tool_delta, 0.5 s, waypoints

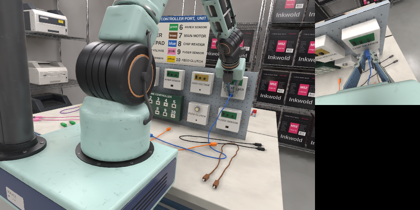R 331 137 863, 36 68 64, 87 0 -49, 15. Base. Camera 369, 2 24 97, 100 -7 0

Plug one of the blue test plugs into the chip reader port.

R507501508500500500485 B500500500
